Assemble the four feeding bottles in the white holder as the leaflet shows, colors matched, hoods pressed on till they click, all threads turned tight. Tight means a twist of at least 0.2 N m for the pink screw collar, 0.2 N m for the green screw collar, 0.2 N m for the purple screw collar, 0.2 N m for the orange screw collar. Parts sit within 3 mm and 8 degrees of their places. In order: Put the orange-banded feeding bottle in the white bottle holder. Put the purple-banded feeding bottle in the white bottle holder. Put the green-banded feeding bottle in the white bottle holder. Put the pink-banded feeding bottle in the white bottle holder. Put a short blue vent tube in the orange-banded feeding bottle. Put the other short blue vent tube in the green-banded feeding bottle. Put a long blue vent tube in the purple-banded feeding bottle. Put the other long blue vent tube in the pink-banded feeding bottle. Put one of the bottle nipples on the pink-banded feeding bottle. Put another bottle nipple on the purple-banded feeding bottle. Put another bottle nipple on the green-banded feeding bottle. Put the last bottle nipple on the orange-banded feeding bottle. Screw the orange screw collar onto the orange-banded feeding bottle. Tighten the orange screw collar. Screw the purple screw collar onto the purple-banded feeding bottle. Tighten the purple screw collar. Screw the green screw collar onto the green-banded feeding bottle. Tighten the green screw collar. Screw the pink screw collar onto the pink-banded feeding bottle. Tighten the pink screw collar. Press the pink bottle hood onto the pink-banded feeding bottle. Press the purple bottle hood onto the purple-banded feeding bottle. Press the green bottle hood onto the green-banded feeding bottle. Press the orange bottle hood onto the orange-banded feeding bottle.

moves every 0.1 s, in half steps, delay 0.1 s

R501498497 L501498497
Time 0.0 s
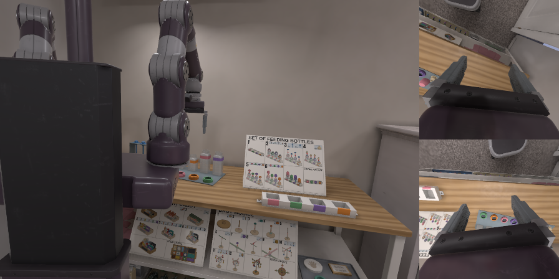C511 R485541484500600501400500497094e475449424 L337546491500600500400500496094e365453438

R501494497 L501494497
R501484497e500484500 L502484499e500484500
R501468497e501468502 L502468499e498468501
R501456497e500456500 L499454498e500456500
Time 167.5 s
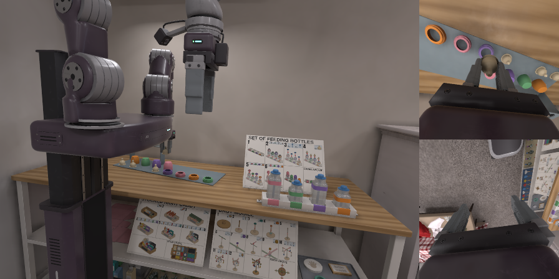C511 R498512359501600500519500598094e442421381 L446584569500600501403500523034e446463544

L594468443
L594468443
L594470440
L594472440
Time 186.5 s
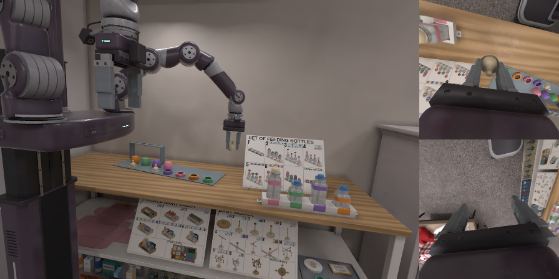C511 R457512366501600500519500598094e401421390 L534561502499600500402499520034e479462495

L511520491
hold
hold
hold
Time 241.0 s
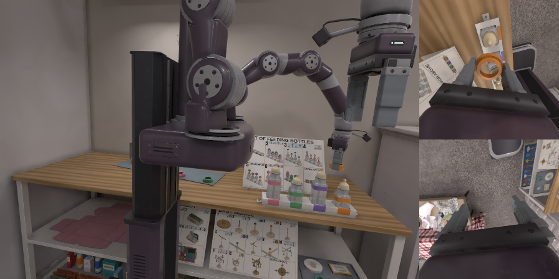C511 R569512344501600500518500598094e513421367 L644572479499600500442499419057e591467473

L533568481
L515558490
L502536496
L499516498
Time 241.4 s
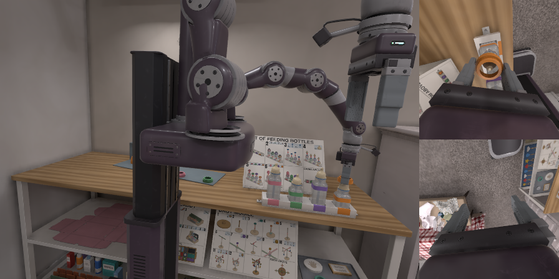C511 R569512344501600500518500598094e513421367 L651585476499600500444499417057e598483471

hold
hold
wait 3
L496498500
L494498502
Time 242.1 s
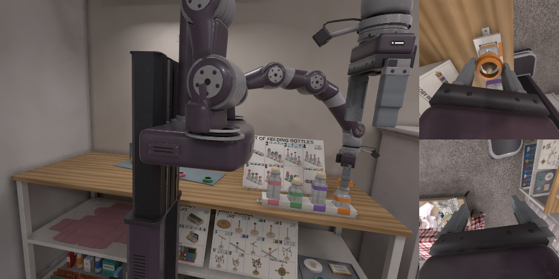C511 R569512344501600500518500598094e513421367 L651587476500600500444500417057e598485471

hold
hold
hold
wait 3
L497506499
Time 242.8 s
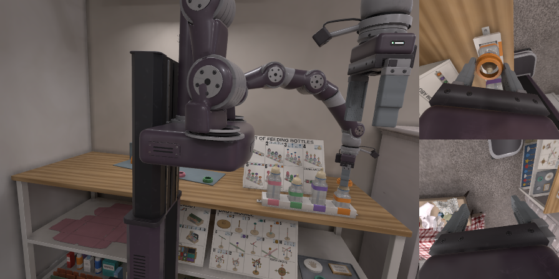C511 R569512344501600500518500598094e513421367 L651587476500600500444500417057e598484471

L496514498
L496518498
L497520499
L498518501
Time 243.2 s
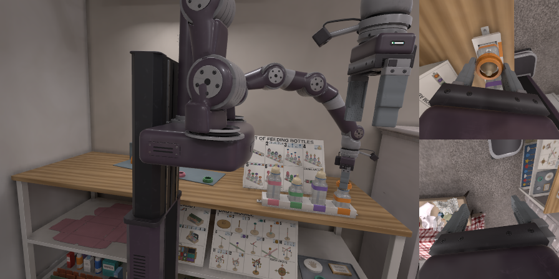C511 R569512344501600500518500598094e513421367 L650590476500600500444500417057e598486471

L498514501
hold
L497500499
hold
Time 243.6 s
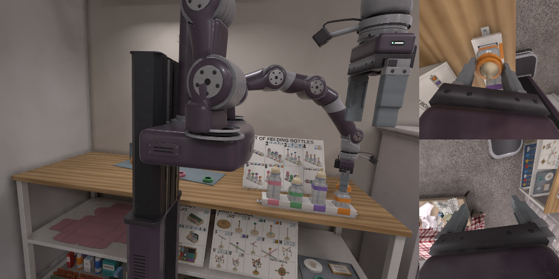C511 R569512344501600500518500598094e513421367 L650593476500600500444500417057e598489471

hold
L499500498
L499504498
L497506499
L498504501
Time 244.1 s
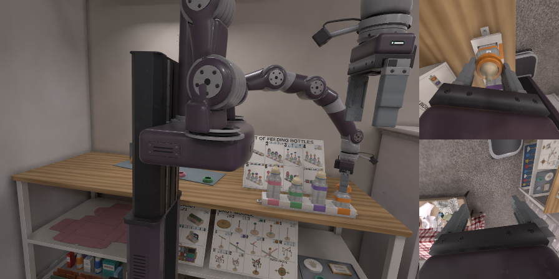C511 R569512344501600500518500598094e513421367 L650593475500600500444500417057e599490471

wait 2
L497502499
hold
L497502499500506500500
L497502502500542500500
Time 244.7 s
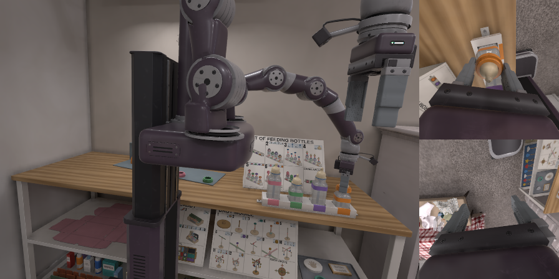C511 R569512344501600500518500598094e513421367 L650594475500600500444500417057e599490471

L496502500500582500500
L497502499500602500500
L497502499500606500500
L497502499500606500500
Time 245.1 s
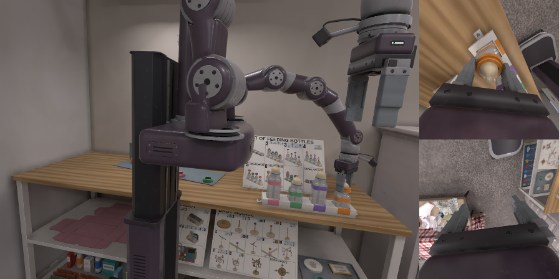C511 R569512344501600500518500598094e513421367 L650594476500600500412500453057e599490471

L497502499500606500500
L497502499500606500500
L497502499500606500500
L497502499500606500500
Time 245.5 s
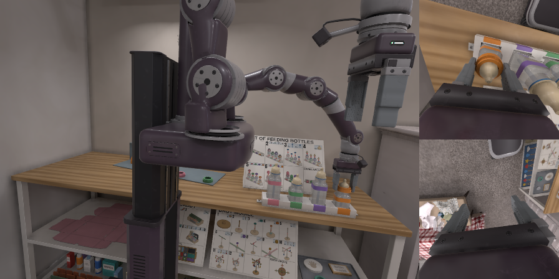C511 R569512344501600500518500598094e513421367 L650594476500600500404500527057e599490471

L497502499500606500500
L497502499500606500500
L497502499500606500500
L497502499500606500500
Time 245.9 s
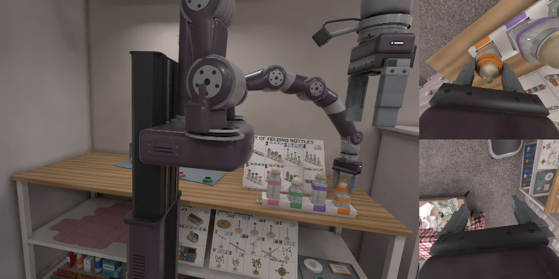C511 R569512344501600500518500598094e513421367 L650594476500600500449500586057e599490471

L497502499502606499500
L497502499502606499500
L497502499500606500500
L498502501500606500500
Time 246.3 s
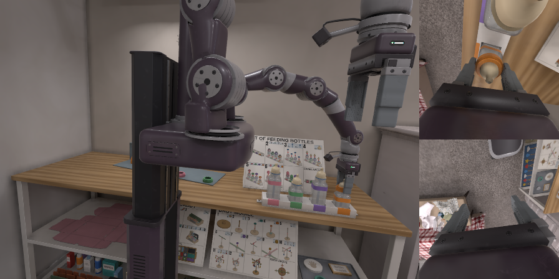C511 R569512344501600500518500598094e513421367 L650594475500600500523500597057e599490471

L498502501500606500500
L497502499502606499500
L497502499502606499500
L498502501500606500500
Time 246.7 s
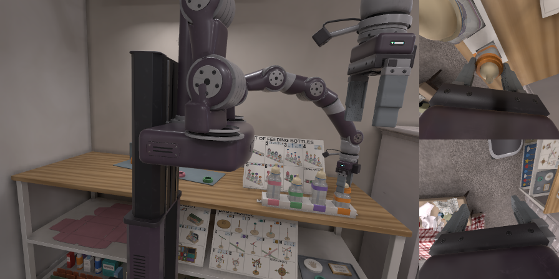C511 R569512344501600500518500598094e513421367 L650594475500600500584500554057e599491471

L498502501500606500500
L498502501501606497500
L498502501501606497500
L498502501502598499500
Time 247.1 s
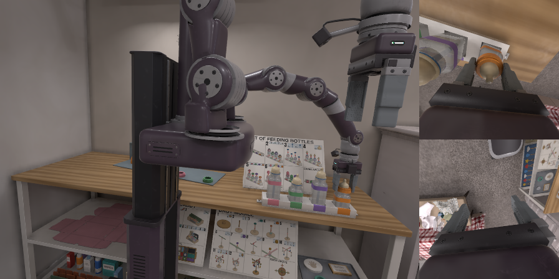C511 R569512344501600500518500598094e513421367 L650594475500600500598500480057e599491471

L498502501502582499500
L498502501500550500500
L498500501499520498500
hold
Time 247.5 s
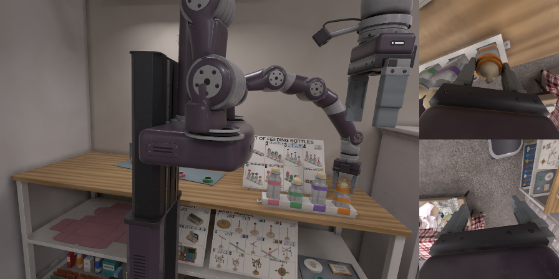C511 R569512344501600500518500598094e513421367 L650595476500600500572500431057e599491471

hold
L498502501500500500511
hold
hold
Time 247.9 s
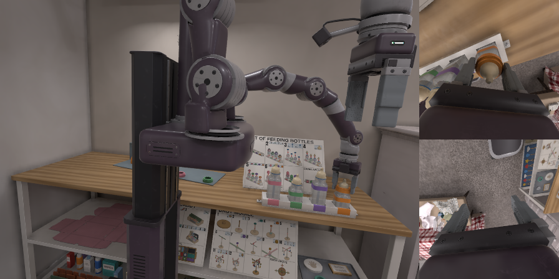C511 R569512344501600500518500598094e513421367 L650595476500600500571500429068e599491471

L499496498
L497496499500494500500
L497496499500458500500
L497498499500418500500
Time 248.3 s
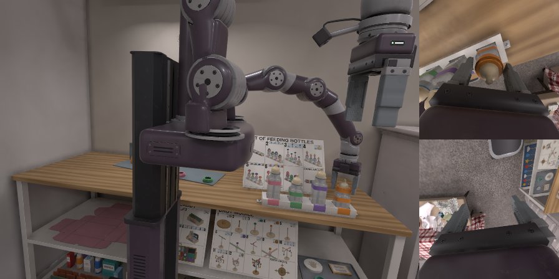C511 R569512344501600500518500598094e513421367 L650595476500600500571500430068e599491471

L499498498500398500500
L497498499500394500500
L498498501500394500500
L498498501500394500500
